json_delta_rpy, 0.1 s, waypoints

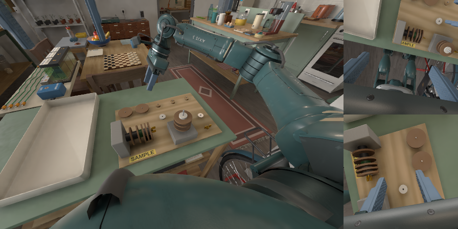R 545 -99 213, 1 45 -89, 100 -4 -1, 54. L 412 60 424, 0 0 -100, 0 -100 0, 110. Base. Head -22 46. Camera 104 -29 483, 64 -25 -72, -37 -93 0

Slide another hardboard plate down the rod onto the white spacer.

{"right": {"position": {"x": 36.8, "y": 23.4, "z": -37.7}, "rotation": {"roll": 0.3, "pitch": -0.7, "yaw": -3.6}, "grip": 0.59}, "left": {"position": {"x": 0.1, "y": -0.1, "z": -0.2}}, "base": {"forward": 0.4, "left": -0.1, "turn_left": 0.0}, "head": {"pan": 0.0, "tilt": -0.1}}
